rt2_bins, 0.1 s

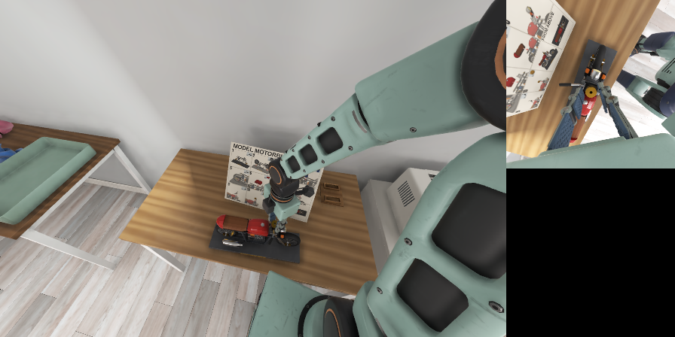R 265 193 214, 0 0 -100, -65 -76 0, 34. Base. Camera -8 165 802, 60 25 -76, 38 -92 0

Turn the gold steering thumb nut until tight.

0 128 128 128 128 128 173 193 128 128 128
